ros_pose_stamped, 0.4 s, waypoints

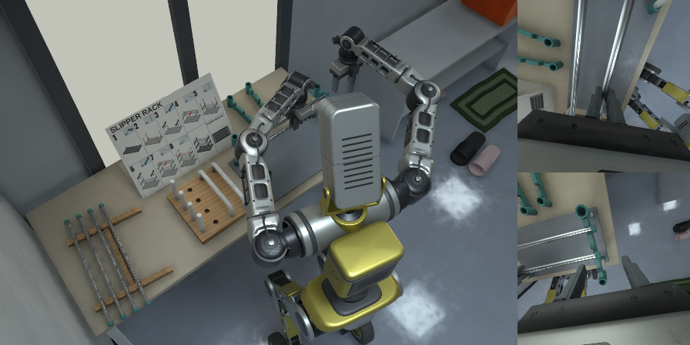R 542 -308 265, 0 0 -100, 21 -98 0, 64. L 495 -94 203, -1 1 -100, -98 -21 1, 11. Base. Camera -410 467 1573, 48 -23 -85, -43 -90 0
right_pose: {position: {x: 0.5417, y: -0.3078, z: 0.2648}, orientation: {x: -0.994, y: -0.107, z: -0.001, w: 0.000}}
right_gripper: {position: 0.0636}
left_pose: {position: {x: 0.4946, y: -0.0944, z: 0.2026}, orientation: {x: 0.779, y: -0.627, z: -0.006, w: 0.000}}
left_gripper: {position: 0.0107}
base: {forward: 0.0000, left: 0.0000, turn_left: 0.000}

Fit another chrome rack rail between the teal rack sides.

right_pose: {position: {x: 0.5417, y: -0.3070, z: 0.2650}, orientation: {x: -0.994, y: -0.108, z: 0.000, w: 0.000}}
left_pose: {position: {x: 0.4964, y: -0.0978, z: 0.1956}, orientation: {x: 0.780, y: -0.626, z: -0.003, w: -0.001}}
left_gripper: {position: 0.0000}
base: {forward: 0.0000, left: 0.0001, turn_left: 0.000}
